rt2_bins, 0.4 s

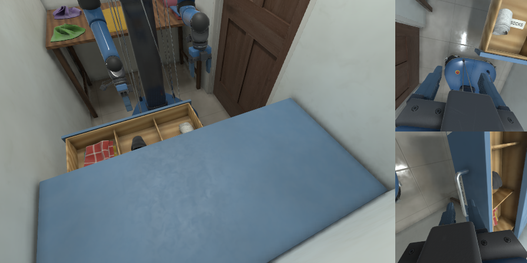R 302 -213 711, 63 -1 -77, 77 -2 63, 28. L 348 164 862, 10 0 -99, 0 -100 0, 76. Base. Camera 1080 -197 1444, -54 27 -79, 41 91 2

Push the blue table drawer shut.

0 137 128 116 126 126 130 178 128 128 128 128 128 128 48 128 128 128
